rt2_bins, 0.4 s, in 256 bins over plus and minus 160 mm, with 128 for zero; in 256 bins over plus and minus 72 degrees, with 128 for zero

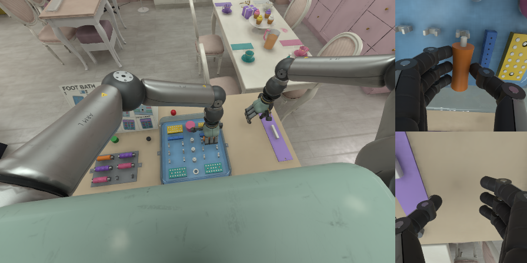R 513 -377 119, 0 1 -100, 0 100 1, 53, tips 0 -36 145, 23 34 147, 0 34 147, -23 34 147. L 440 -112 85, 0 0 -100, 100 0 0, 22, tips 0 20 145, 23 -19 147, 0 -19 147, -23 -20 146. Base. Camera 120 -11 782, 46 -6 -89, -12 -99 0

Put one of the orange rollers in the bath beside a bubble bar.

0 128 128 128 128 128 128 149 128 128 128 128 128 128 128 128 128 128 128 128 127 129 114 128 128 129 240 128 128 128 128 128 128 128 128 128 128 128 128 128 128 128
